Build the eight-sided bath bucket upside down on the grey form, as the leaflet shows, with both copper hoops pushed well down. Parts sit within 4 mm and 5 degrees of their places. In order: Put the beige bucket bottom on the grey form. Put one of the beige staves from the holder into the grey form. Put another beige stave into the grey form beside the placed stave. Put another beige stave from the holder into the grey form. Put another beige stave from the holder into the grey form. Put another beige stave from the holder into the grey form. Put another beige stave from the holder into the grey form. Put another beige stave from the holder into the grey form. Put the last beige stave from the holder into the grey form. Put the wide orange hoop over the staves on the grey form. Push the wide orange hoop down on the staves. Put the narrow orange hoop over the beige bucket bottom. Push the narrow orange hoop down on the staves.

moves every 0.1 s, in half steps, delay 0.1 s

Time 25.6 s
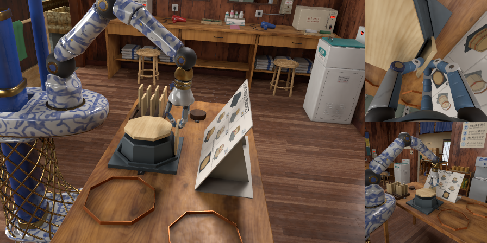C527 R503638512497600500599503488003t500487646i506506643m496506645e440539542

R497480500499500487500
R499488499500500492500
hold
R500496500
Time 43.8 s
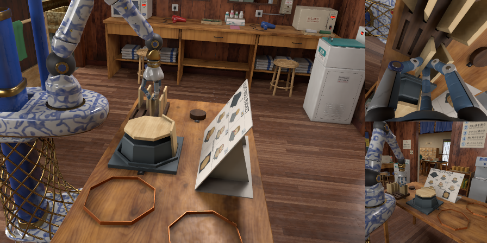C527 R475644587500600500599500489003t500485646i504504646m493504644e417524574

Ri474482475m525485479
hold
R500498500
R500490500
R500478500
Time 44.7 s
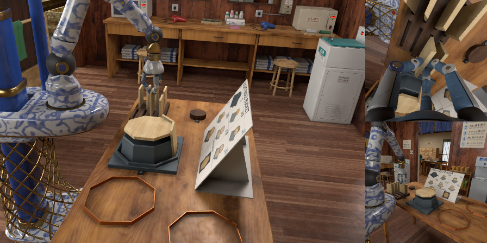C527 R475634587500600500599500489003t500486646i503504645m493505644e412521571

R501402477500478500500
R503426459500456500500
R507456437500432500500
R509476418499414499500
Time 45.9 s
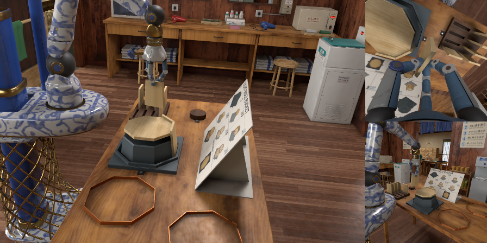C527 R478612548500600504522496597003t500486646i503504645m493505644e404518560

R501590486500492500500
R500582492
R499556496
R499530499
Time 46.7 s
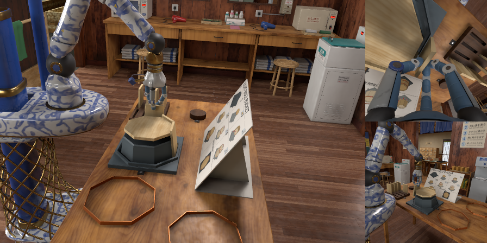C527 R479634543500600505512495599003t500486646i503504645m493505644e416522558

hold
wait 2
R500506503494498500500
R498512504489498499500
R498518507484496501500
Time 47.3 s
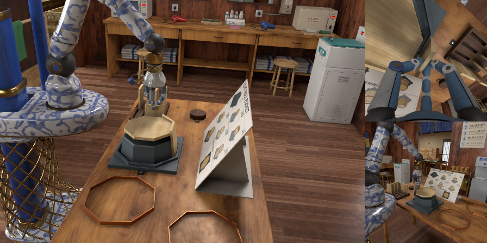C527 R479634543500600504511496599003t500486646i503504645m493505644e416522558

R498522507482496501500
R500522506484496501500
R500520506492498500500
R500514503497500500500
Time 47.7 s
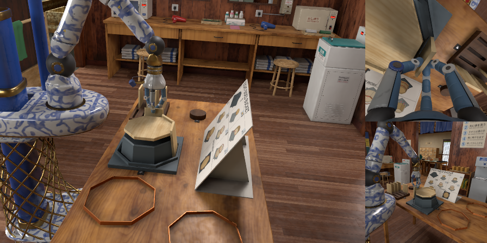C527 R478639544500600493509507599003t500486646i503504645m493505644e417523562

R500508500
hold
hold
R500500500
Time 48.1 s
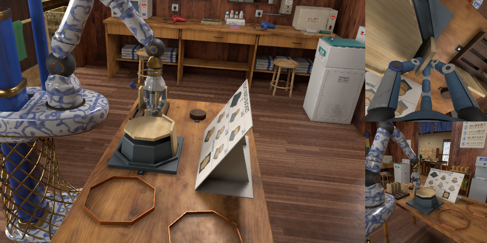C527 R478641544500600491509509599003t500486646i503504645m493505644e419523562

hold
R500500500499500501500t500519490i479486483m520488486
Rt500507497i492495495m507496496
Rt500499500i501500500m499500500
Rt500499500i501500500m499500500
Rt500499499i501500499m499500499
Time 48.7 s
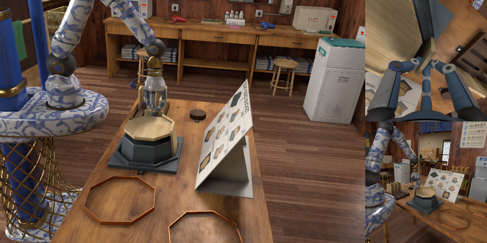C527 R478641544499600491509509599006t500484647i504505646m492505645e419524562

Rt500499499i501501499m499501499
Rt500497499i502501499m498501499
Ri502501500m498501500
Ri502501500m498501500
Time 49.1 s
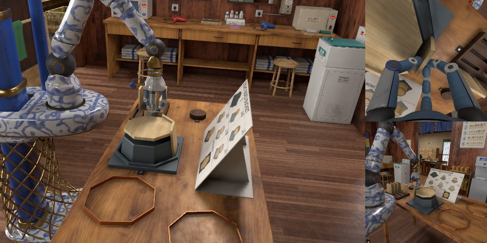C527 R478641544499600491509509599011t500481646i507506645m490507644e419524562

Rt500500501i508503501m496502502
Rt500502501m496502502
R499494496i507502501m496502502
R498490489
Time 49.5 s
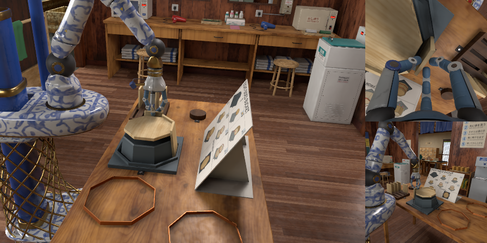C527 R478641544499600491509509599018t500481647i513509646m486509646e419524562

R498492480
R498496477
R498498480m499500500
R499498484
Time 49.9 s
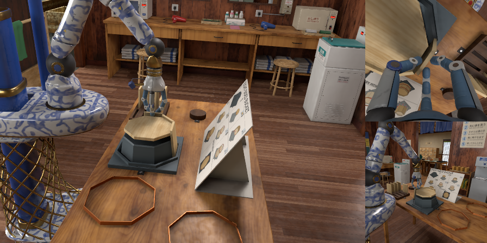C527 R478639541499600491508509599020t500482647i516510647m485509646e418523561

R499490490
R500482500500504500500
R502474517501518499500
R505474538501536499500t500498500i501500500m498501500
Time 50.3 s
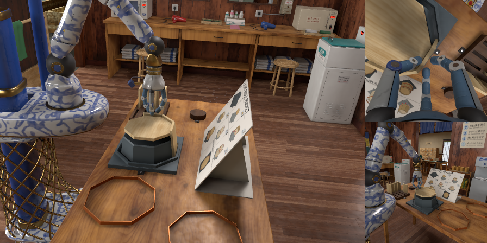C527 R478637540499600491511509599021t500482647i516510647m484509646e417523560

R510482564504562499500
R513494586504584499500
R514502598506596497500
R512504600506598497500
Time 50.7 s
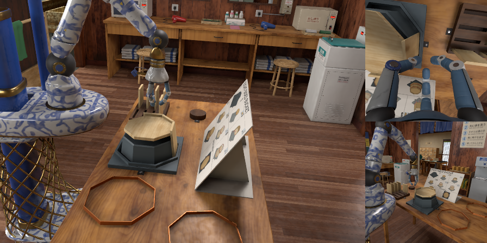C527 R480634554497600494557507582024t500480647i517510647m483510646e416522565

R514502601506600497500
R514502601504600496500e504508545
R511506593503592494500e502508547
R511510580503580494500e502510541
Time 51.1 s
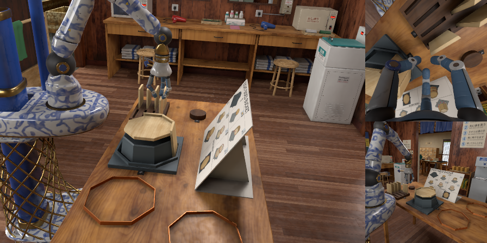C527 R483635576498600499597503523024t500480647i517510647m482510646e418524573

R508510553503554497500
R504510529501530499500
R501506510
R500502503
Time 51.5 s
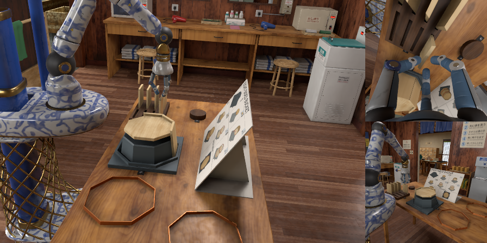C527 R484637586499600500599501489024t500480647i517510647m482510646e419526580

R500500500501500499500
hold
hold
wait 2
R499506499
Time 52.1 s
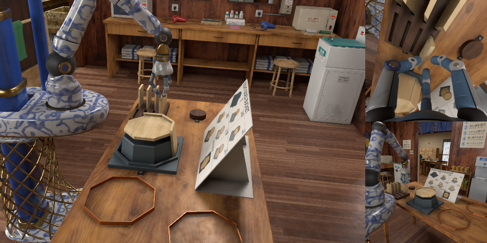C527 R485637586500600500599500488024t500480647i517510647m482510646e419526580

R499514499t500503500i497499500m502499500
R499524499t500505500i495497500m504498500
R500528500t500505500
R500522500t500505500i495497500m504498500
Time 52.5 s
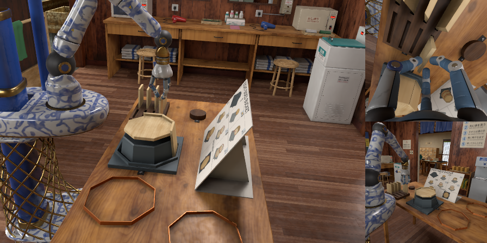C527 R484641586500600500599500488018t500483647i514508647m485509646e420527581

R500514500t500505500i497498500m504498500
Rt500500499i500500499m504497500
Rt500499499m504497500
Rm504497500
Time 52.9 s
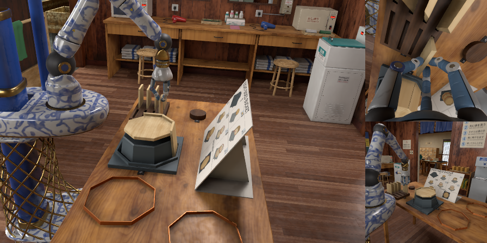C527 R484643586500600500599500488013t500485647i511508647m489508647e422528581

Ri501499500m505496500
Rt500505498i496497498m505496497
Rt500515493i484490490m516490488
R500498500t500523487i474485481m525484479
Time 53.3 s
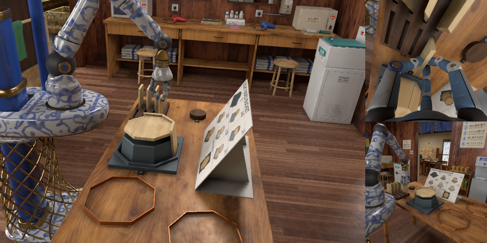C527 R484643586500600500599500488008t500484646i510506645m493506646e422528581

R499490499t500525484i476484480m524483478
R500478497500498500500i476485480m523483479
R495456491500488500500t500524486m524483478
R489438483499476499500t500523486
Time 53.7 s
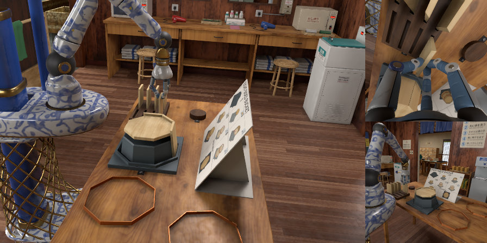C527 R484640585500600500599500490003t500486645i506506643m495505645e421527581

R478432464499448499500
R469438445500422500500
R462442432500406500500
R458446427500398500500
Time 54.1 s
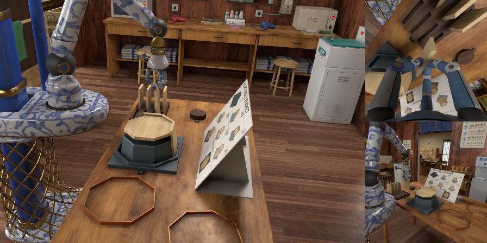C527 R479626577501600501594499533003t500486645i506506643m495505644e411521572

R455446427500394500500
R458448427500394500500
R458452427499394501500
R457458426499394501500
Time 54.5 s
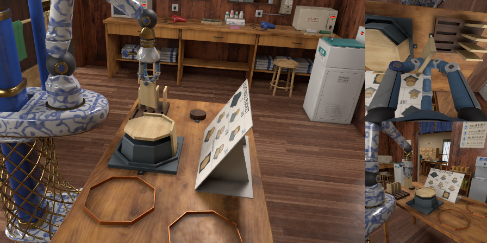C527 R470615561501600502545498589003t500486645i506506643m495505644e397517562

R457470426500394500500
R458482427500396500500
R463498433500404503500
R470516441500416503500
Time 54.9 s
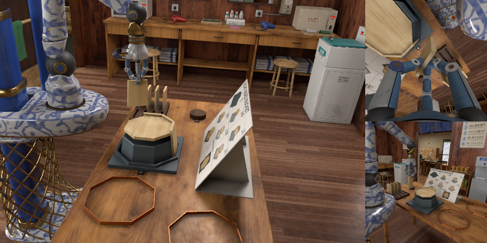C527 R461610546500600503471497596003t500486645i506506643m495505644e387516558

R482552457500442503500
R494582473501468501500
R502594487
R503588492
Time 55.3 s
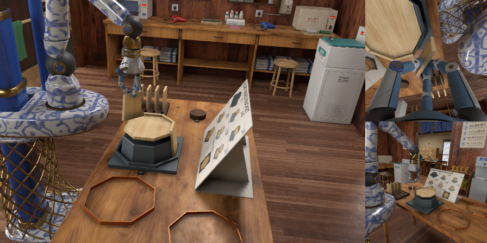C527 R457622538497600503438495578003t500486645i506506643m495505644e392516558

R502560496
R501532499
R500512500
hold
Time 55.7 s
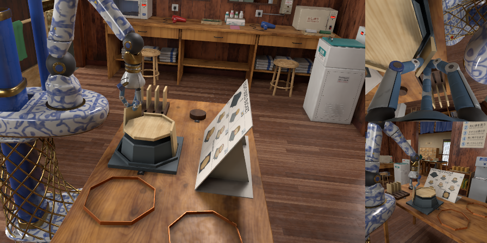C527 R458634537497600503438495578003t500486645i506506643m495505644e402518560

hold
hold
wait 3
R500506500497498497500
R500512503493498495500
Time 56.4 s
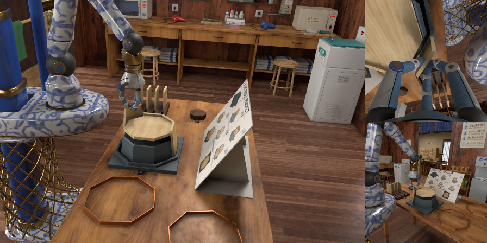C527 R458634537497600503438496578003t500486645i506506643m495505644e402518560

R500518506488500492500
R498524507486500491500
R497524506490500492500
R498520504493500495500
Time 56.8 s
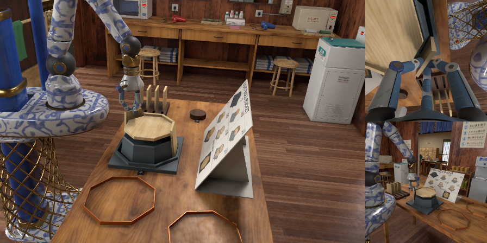C527 R458638538503600495437506578003t500486645i506506643m495505644e401518560

R500514503
R499510501499500499500
hold
hold
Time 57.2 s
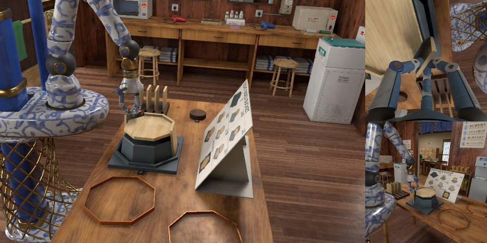C527 R458641538504600492438509578003t500487645i506506643m495505644e403518561

hold
Rt500512494i488492491m513491490
Rt500500501i499500500m501500500
Rt500499500i501500500m499500500
Rt500499500i501500500m499500500
Rt500499499i501500499m499500499
Rt500498499i502501499m498501499
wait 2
R503498497i503501501m496502501
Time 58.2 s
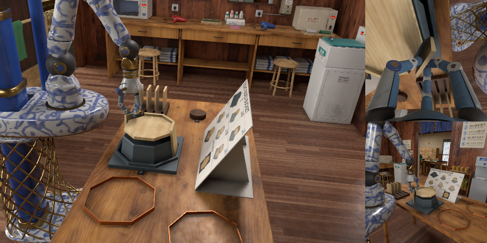C527 R458641538504600492438509578011t500482646i509507643m492507644e403518561

R506492495t500501501i504501503m494502502
R509490489t500500501i505501503m494501502
R512492484i504501502m495501501
R514498482i503501501
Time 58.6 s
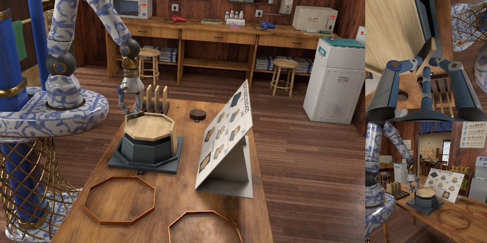C527 R459640537504600492438509578016t500482646i513508646m487509646e403518561

R513500485
R508496490
R503486497
R499476511500510500500
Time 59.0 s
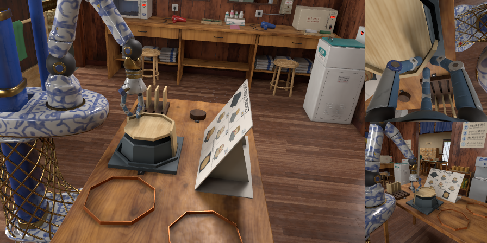C527 R461639534504600492438509578020t500482646i515509646m484510646e405519561

R497472532500526500500
R497476562503550500500t500498500i502501500m498500500
R496488593504576502500
R496496612504592502500
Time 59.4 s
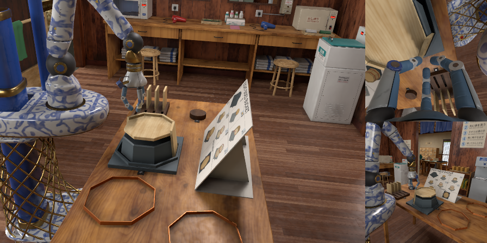C527 R461634541503600492454508588021t500482646i516510647m484510646e399517561

R496500620504598502500i501500500
R495502621506600500500
R493502623504602499500e507502534
R494502624506602497500
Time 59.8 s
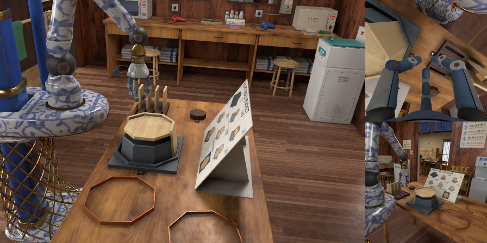C527 R460634565498600494521506598024t500480646i517510647m483510646e399518565

R494500624506600497500
R495502621506600497500
R495502621504602496500
R493502617504598496500
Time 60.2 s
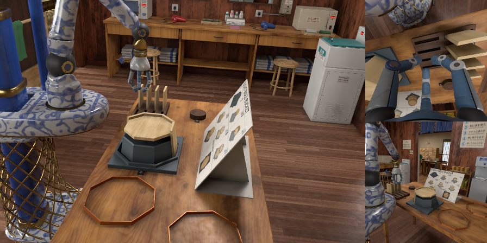C527 R459634592498600498581503558024t500480646i517510647m483510646e401519573

R495506607503588497500
R496508585503568497500
R496510552503542497500
R499508523501520499500
